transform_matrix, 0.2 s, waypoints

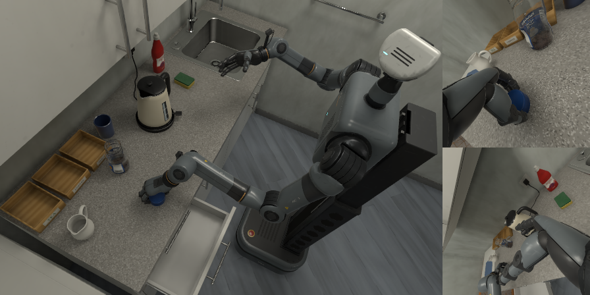R 539 -99 1239, 13 99 -8, 89 -15 -42, 96, tips 17 -13 122, 29 106 124, 6 107 125, -18 107 121. L 607 393 936, -2 0 -100, -81 -59 2, 54, tips 16 -12 124, 27 -79 125, 6 -86 124, -16 -80 121. Camera 301 746 1950, 14 -55 -82, -90 -41 12
right matrix: 0.430 0.894 0.126 0.539 0.017 -0.147 0.989 -0.099 0.903 -0.423 -0.078 1.239; gripper: 0.096; thumb: 0.017 -0.013 0.122; index: 0.029 0.106 0.124; middle: 0.006 0.107 0.125; ring: -0.018 0.107 0.121
left matrix: 0.587 -0.809 -0.024 0.607 -0.809 -0.587 0.004 0.393 -0.017 0.017 -1.000 0.936; gripper: 0.054; thumb: 0.016 -0.012 0.124; index: 0.027 -0.079 0.125; middle: 0.006 -0.086 0.124; ring: -0.016 -0.080 0.121

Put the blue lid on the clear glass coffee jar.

right matrix: 0.430 0.894 0.126 0.538 0.017 -0.147 0.989 -0.099 0.903 -0.423 -0.078 1.239
left matrix: 0.587 -0.809 -0.024 0.607 -0.809 -0.587 0.004 0.392 -0.017 0.017 -1.000 0.937; gripper: 0.040; thumb: 0.020 -0.053 0.112; index: 0.025 -0.055 0.119; middle: 0.006 -0.071 0.122; ring: -0.015 -0.073 0.120
